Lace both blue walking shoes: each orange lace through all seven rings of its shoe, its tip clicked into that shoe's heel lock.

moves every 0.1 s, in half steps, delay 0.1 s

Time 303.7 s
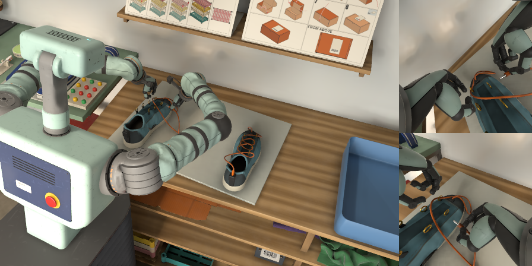C544 R485765552442578479529544585000t515531591i516545592m505538553e523709469 L465759564507599488458492410005t514473591i515447592m505464562e376704539

R478506513 L508500492500500502500
R480500511500500502500 L501498496
R487498505 L500496498
hold
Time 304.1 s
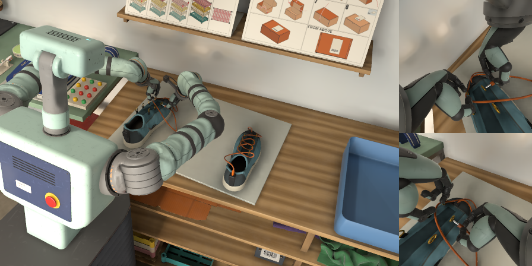C544 R481767555440577478527546585000t515531591i516545592m505538553e518711473 L467760562505599489458492410005t514473591i515447592m505464562e381704539

hold
hold
hold
R498496498
hold
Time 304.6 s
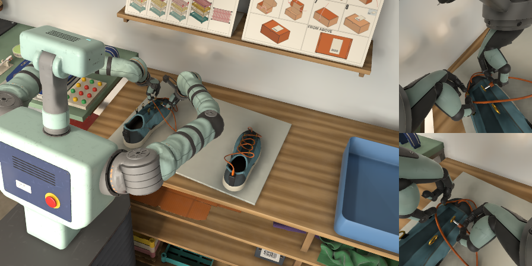C544 R480767555440577478528545585000t515531591i516545592m505538553e518711473 L467760562505599489458492410005t514473591i515447592m505464562e381704539

hold
hold
R499496496
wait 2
R502496498 L502498498
R503496497502498498500 L502498498500502500500
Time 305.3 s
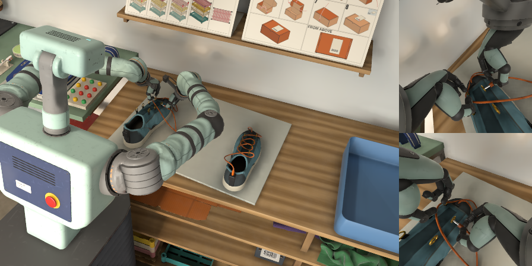C544 R480767555440577478528545585000t515531591i516545592m505538553e518711473 L467760563505599489458492410005t514473591i515447592m505464562e381704539

R503498497 L502498498
hold
R499496496 L500496498
hold
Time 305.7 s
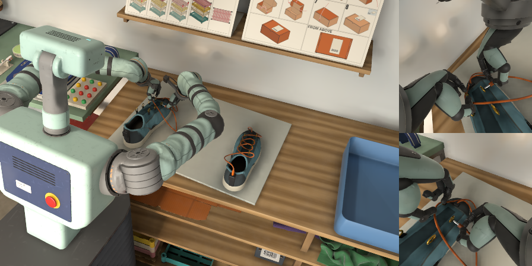C544 R481767555441578478527545585000t515531591i516545592m505538553e518711473 L468760563505599489457492410005t514473591i515447592m505464562e381705539

R500496498
hold
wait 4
R496494499500498502500 L502498498
R494492499501498504500 L505498495
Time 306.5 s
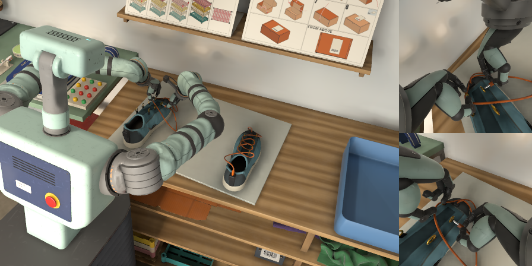C544 R481767555441578478527545585000t515531591i516545592m505538553e518711473 L468760563505599489457492410005t514473591i515447592m505464562e381704539

R490492502 L505498495
R486492503498500502500 L505498495
R488494503 L505498495
R490494500 L503496495
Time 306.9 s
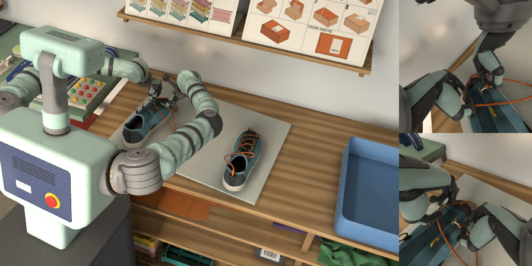C544 R479766556440576477525546585000t515531591i516545592m505538553e516711474 L469760562505599489457492410005t514473591i515447592m505464562e383705538

R494494499 L501496496
L502496498
Le508496498
hold
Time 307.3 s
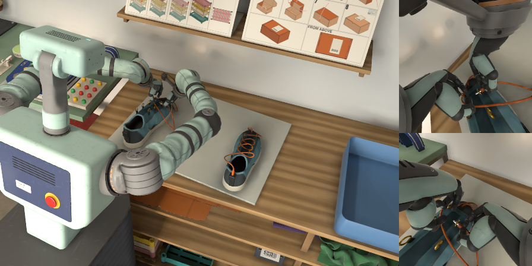C544 R478765557440576477525546585000t515531591i516545592m505538553e516711474 L470760562505599489457492410005t514473591i515447592m505464562e383705538

hold
hold
hold
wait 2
R498496498497500497500 L501500496
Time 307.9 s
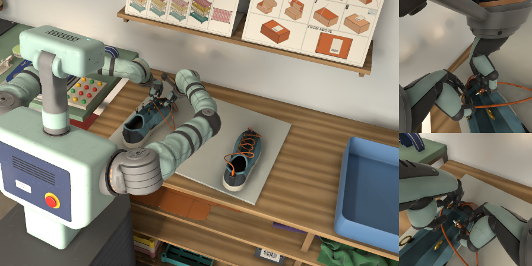C544 R478765557440576477525546585000t515531591i516545592m505538553e516711474 L470760562505599489457492410005t514473591i515447592m505464562e384704538

R498496498494500493500 L503506493
R494494499 L504508491
R492494500 L504508491
R492496502 L503508493
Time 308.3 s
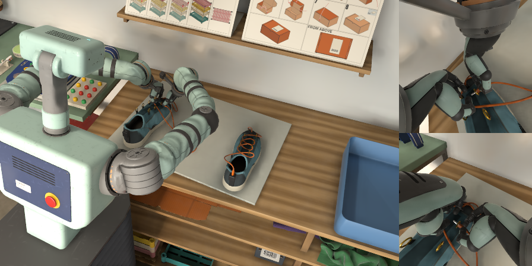C544 R477765557442577475527547584000t515531591i516545592m505538553e514710476 L471762561505599489457492410005t514473591i515447592m505464562e384705538

R492496502 L503506495
hold
R497496497
hold
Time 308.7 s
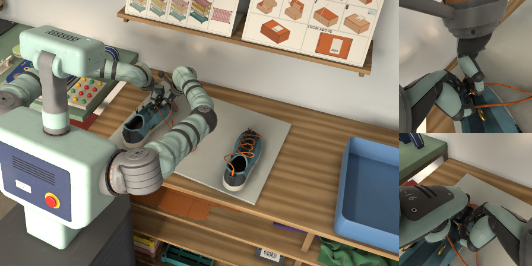C544 R476765558442577475527547584000t515531591i516545592m505538553e513710477 L472764560505599489457492410005t514473591i515447592m505464562e385706537

hold
R499496496498500500500
hold
Lt500495500i500505500
hold
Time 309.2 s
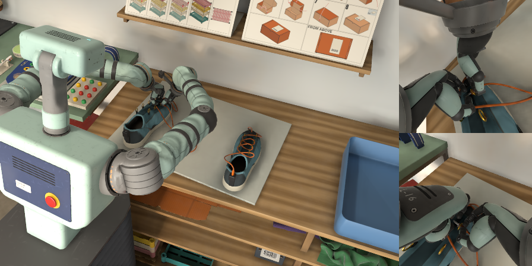C544 R476765558441577474526548583000t515531591i516545592m505538553e512710477 L472764560505599489457492410005t514473591i515447592m505464562e385706537

Li501505500
Lt500497500i501505500
Li501505500
Lt500497500i500505499
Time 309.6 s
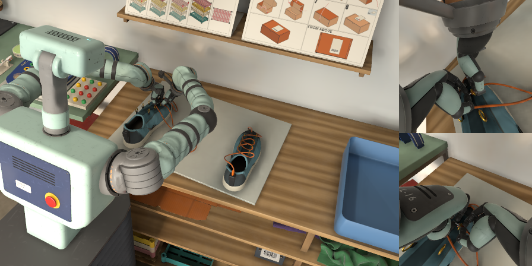C544 R476765558442577474526548583000t515531591i516545592m505538553e512710477 L472764560505599489457492410000t514468591i516454592m505464562e385706537

Lt500496500i500505499
Lt500499499i500502499
Lt501496497i501506497m500500499
Lt501495497i501507496m500500497
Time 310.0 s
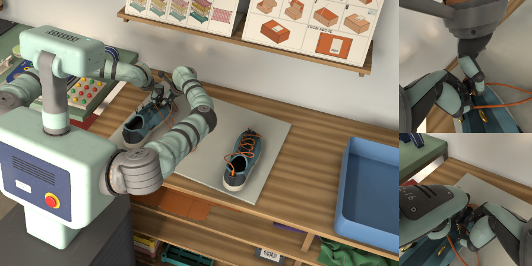C544 R476765558442577474526548583000t515531591i516545592m505538553e512710477 L472764560505599489457492410000t514467591i516456592m505464562e385706537

Lt501494497
R500496498 Lt501493496i502507495m500500497
Lt501492496i502508495m500500497
hold
Rt502513491i503487490
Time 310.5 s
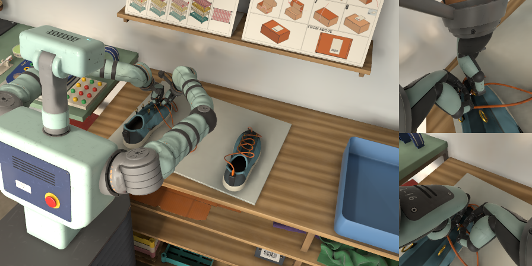C544 R476765558442577474526548584000t515531591i516545592m505538553e512710477 L472764560505599489457492410000t515467591i516457592m505464558e385706537

Rt502512493i503489492 Lt501491495i502509494m500500497
Rt501510494i502490493
Rt501511494 Lt501493496i502507495
Rt501512493 Lt501496498i501505497m500499498
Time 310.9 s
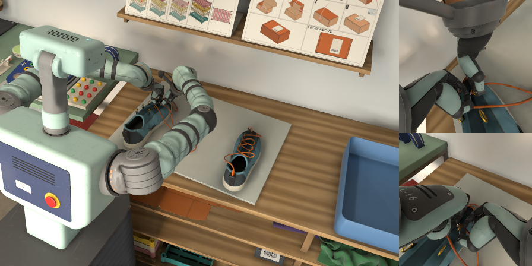C544 R476765558442577474526548584000t515531591i516545592m505538553e512710477 L472764560505599489457492410000t515467591i516456592m505464555e385706537

Ri502489492 Lm500499499
Rt502511494i502490493 Lm500499500
Rt501507496i501493495 Lm500500501
hold
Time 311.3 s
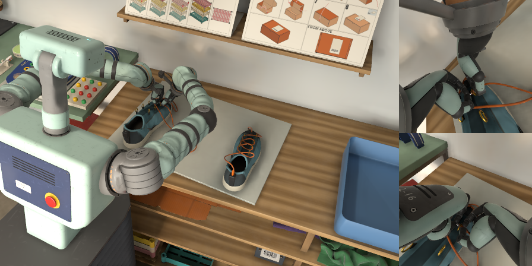C544 R476765558442577474526548583000t515531591i516545592m505538553e512710477 L472764560505599489457492410000t515467591i516456592m505463553e385706537

hold
hold
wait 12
Lt500495497m500500501
Rt501506497i501495497 Lt501492496i502508495
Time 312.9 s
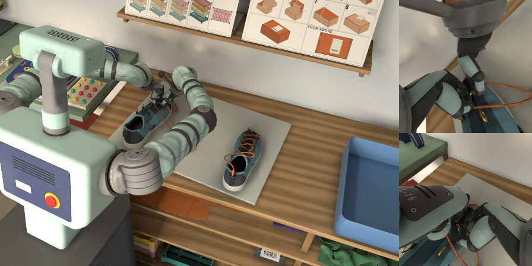C544 R476765558442577474526548583000t515531591i516545592m505538553e512710477 L472764560505599489457492410000t515468591i516456592m505463554e385706537

Rt500502499i500498499 Lm500500499
Rt500499500i500501500 Lt501492495
Rt500498500 Lm500499498
Rt500498500i500502500
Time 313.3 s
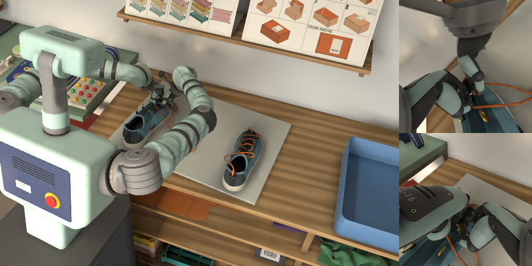C544 R476765558442577474526548583000t515530591i516546592m505538553e512710477 L472764560505599489457492410000t515467591i516457592m506463554e385706537

Rt500497500i500503500
Rt500496500i499506500m500500501
Rt500498500m500499505
Rm500500505
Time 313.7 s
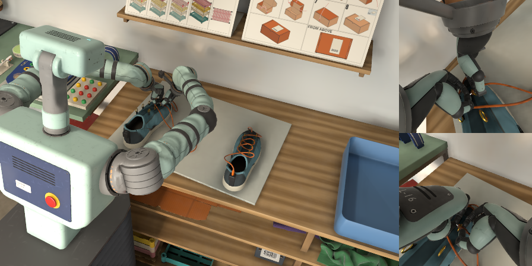C544 R476765558442577474526548583005t515526591i515550592m505538553e512710477 L472764560505599489457492410000t515467591i516457592m506462553e385706537

Ri500501499m500500505
Rm500500505
Rm500500502
Rm500500502
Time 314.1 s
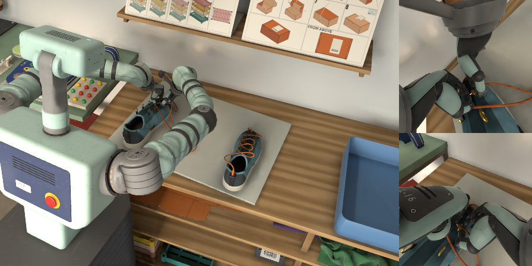C544 R476765558442577474526548583006t515526591i515552591m505537560e512710477 L472764560505599489457492410000t515467591i516457592m506462553e385706537

Rm500500502 L498496498
L496496499
R501496496502500502500 L492494500500500502500
R503496495 L490494502
R505496495500500502500 L492492502503500503500
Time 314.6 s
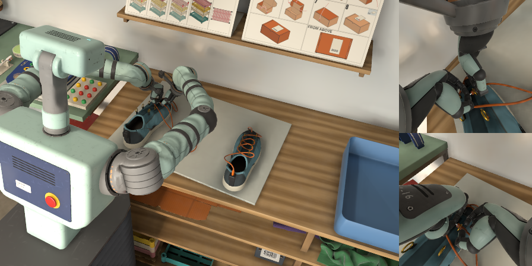C544 R477765558441577475526548584005t515526591i515552591m505537562e513710476 L471763560504599489458491410000t515467591i516457592m506462553e385706538

R507494494501500504500 L492492502503500503500
R511490495503500505500e507500496 L490492502503500505500
R515488495504500507500e509500494 L492492502504500507500
R517488494504500507500 L494492501504500507500
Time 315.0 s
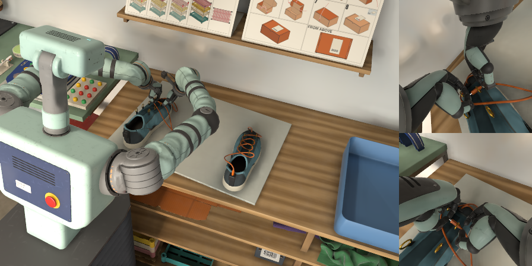C544 R478764557439576476525547584005t515526591i515552591m505537562e515710475 L469763561501600490458492410000t515467591i516457592m506462553e384705538

R517488494504500507500 L496492499503500505500
R509492496 L497496497501500504500
L498496498
R500496498
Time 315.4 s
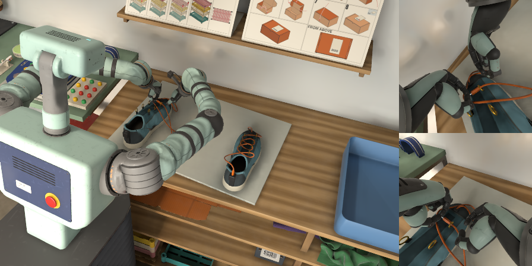C544 R482763557436573477523547586005t515526591i515552591m505537562e517710473 L468762562497600492458492410000t515467591i516457592m506462553e385703538

hold
hold
R484494504
R469490509500502498500
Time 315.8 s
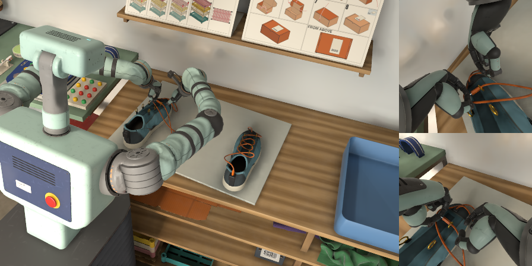C544 R482762557436573477523547585005t515526591i515552591m505537562e517710473 L468762562497600492458492410000t515467591i516457592m506462553e385703538

R465492510498502498500
R469496507498502498500
R476502501
R483506498
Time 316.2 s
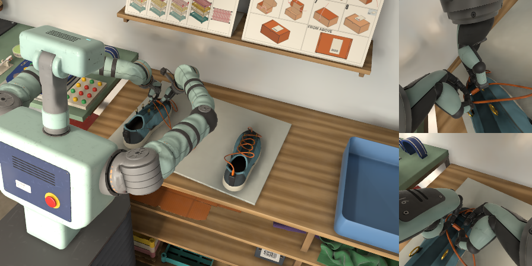C544 R475762559436573477524548584005t515526591i515552591m505537562e513709476 L468762562497600492458492410000t515467591i516457592m506462553e385703538

R487506495
R488506494
hold
R497498497
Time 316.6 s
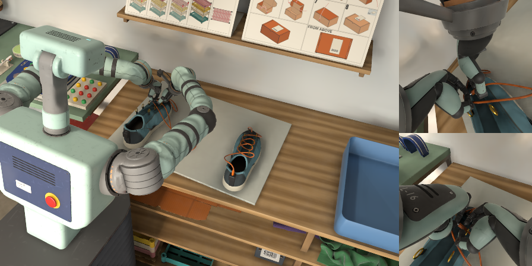C544 R472764559436573477524548584005t515526591i515552591m505537562e512710477 L468762562497600492458492410000t515467591i516457592m506462553e385703538

Rt500503499i500498500
Rt500505499i501495500
hold
Ri501495500
Rt500498500i500495500
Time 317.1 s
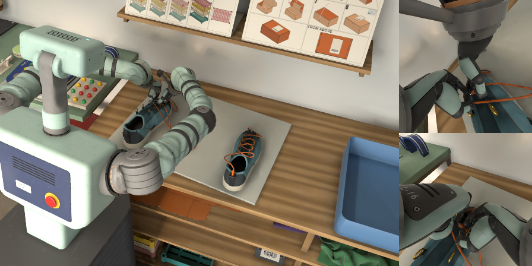C544 R472764559436573477524548584000t515530590i516548592m505537562e512711477 L468762562497600492458492410000t515467591i516457592m506462553e385703538

Rt500500499i500499499
Rt500503498i500498498m500500498
Rm500500497
Rt500504499i500497499
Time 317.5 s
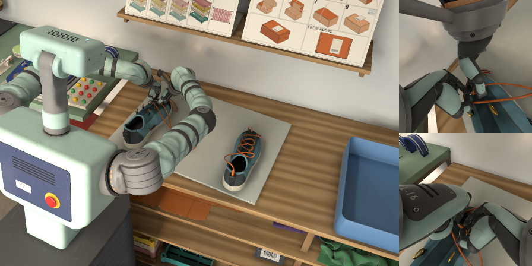C544 R472764559436573477524548584000t515529590i516547591m505537562e512711477 L468762562497600492458492410000t515467591i516457592m506462553e385703538

Rm500500497
hold
Rt500503499i500496498
Ri501496498
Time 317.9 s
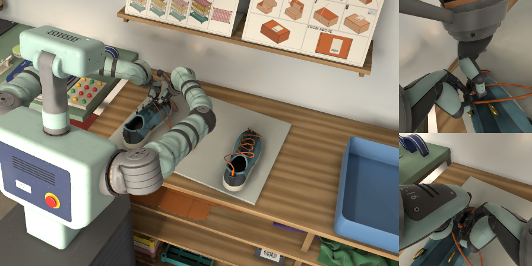C544 R472764559436573477524548584000t515531590i516546591m506537558e512711477 L468762562497600492458492410000t515468591i516457592m506462553e385703538

hold
Lt500494497i501506496
Lt500498499i500502499
Rm500500501 Lt500501500i500499500
Rt500504499 Lt500502500
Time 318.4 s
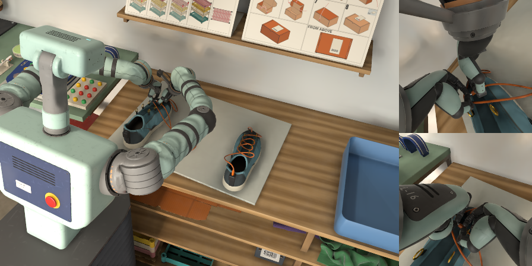C544 R472764559436573477524548584000t515530590i516546591m506537558e512711477 L468762562497600492458492410000t515468591i516456592m506462553e385703538

Ri501496498 Lt500502500i500498500
Rt501505498i501495498 Lt500503500i499497500
Rt501506497i501494497 Lt500506500i499492500m500500501
Lt500504500m500501505
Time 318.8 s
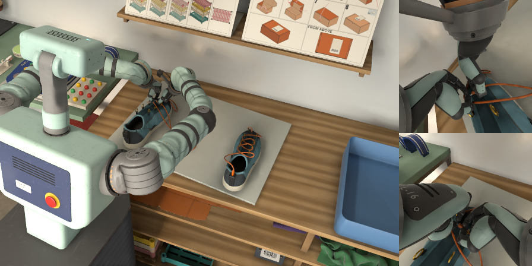C544 R472764559436573477524548584000t515531590i516546592m506537559e512711477 L468762562497600492458492410000t515470591i515454592m506462553e385703538

Rt501507497i501493496m500500499
Lm500500505
Rt501509496i500492495 Li500499499m500500505
Ri500491494 L496492499
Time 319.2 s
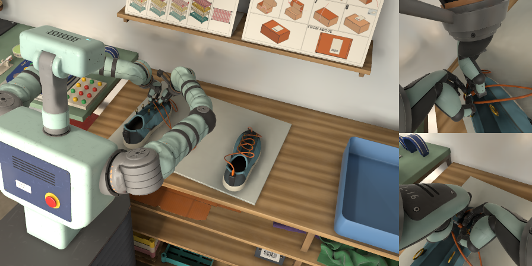C544 R472764559436573477524548584000t515531590i518546592m506537558e512711477 L468762562497600492458492410006t515474591i515448592m506463558e385703538

L492484502m500501503
R496494499t502510495i502490494m500500499 L489480505m500500501
R490492500 L483478506m500500501
R484488504t502511494i502489493 L474474512
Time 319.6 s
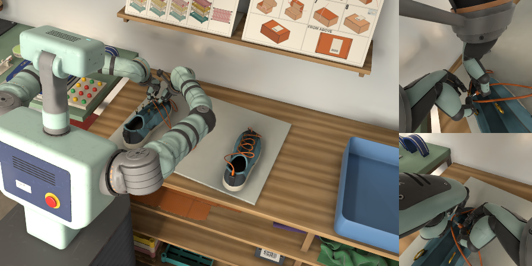C544 R472764559436573477524548584000t515531590i516546592m506537557e512710477 L466759563497600492458492410006t514474591i515447591m506463562e384702538

R481486508t502512493i502488492m500500499 L469474515
R482484510 L471476517
R485484507 L474478514
R487486505t502514492i503487491m500500499 L476480512
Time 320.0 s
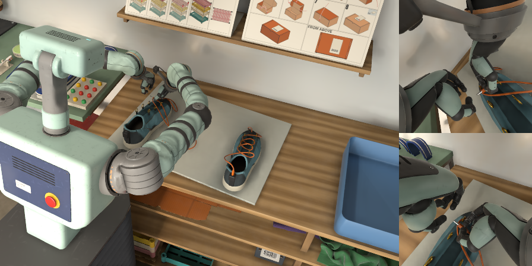C544 R468761562436573477524548584000t515531590i516546592m506537556e508709479 L460754567497600492458492410006t515474591i515447591m506463562e378699539

R487488505 L478482511
R487488505t502515491i503486490 L476486512
R484488504502502498500 L474490512
R488488494499508486500t502516490i503485489m500500499 L473496508500500492500
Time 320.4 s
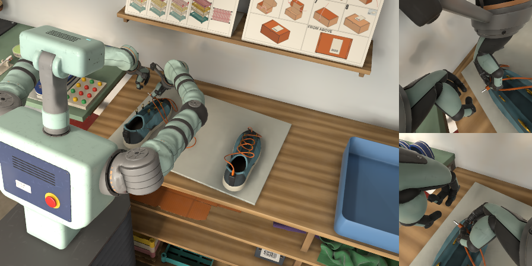C544 R465760564436573477525548584000t515531590i516546592m506537555e505708481 L455751570497600492458492410006t515474591i515447591m506463562e373698540

R496486480496516474500 L474502502499500486500
R499484476497520468500i503484488 L467506501498500482500
R499484476496522466500t503517489i504483487e491446506 L462508502500502482500
R495484477496520466500 L462508502500502482500
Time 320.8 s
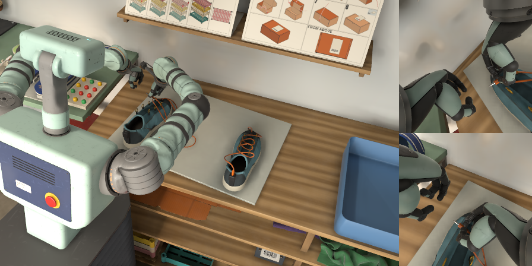C544 R464758561449584482543543579000t515532590i516546592m506537555e507701481 L449753571508599491457496410006t515474591i515447591m506463562e363700540

R497484478495518468500 L466508502498500482500
R502488481491508469500t502519488i504482486m500501499 L473508500498500482500
R505494485487496468500 L483510496498500482500
R508500488485486469500t503520487i505481485 L493510489498500482500
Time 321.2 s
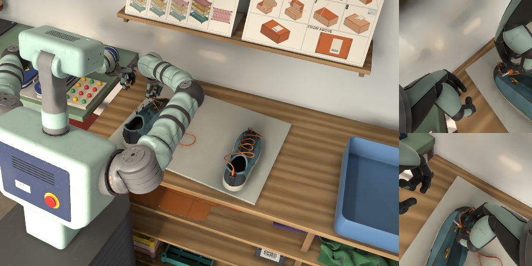C544 R465756557469593481560534572000t515532590i516546592m506537554e502691483 L442755572521597491456501410006t515474591i515447591m506463562e351703539

R510502490483480471500 L505508485498500482500
R510502490482478473500 L510508481498500482500
R510504490484480475500 L516508478498500482500e493518497
R509508494490486482500 L523508474498502482500
